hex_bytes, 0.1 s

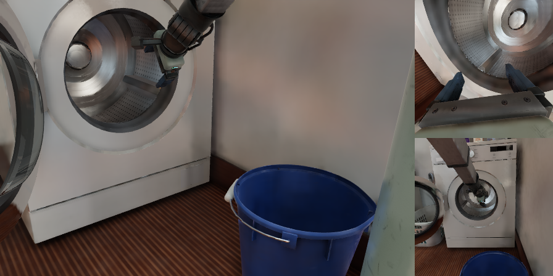R -137 165 959, -42 53 74, -34 -85 41, 94. Camera 627, 1 36 93, 100 -3 0

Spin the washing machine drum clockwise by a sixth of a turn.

80981581E7FE7E88150DA
